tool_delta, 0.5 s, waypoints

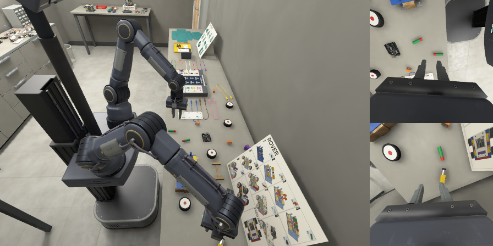R 137 713 154, -1 100 0, 94 1 -33, 40. L -18 676 721, 0 100 0, -98 0 20, 26. Base. Camera 853, 3 71 70, 100 -4 0

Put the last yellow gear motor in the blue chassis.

R485546555499500517500 L432552484499499508500 B500500500
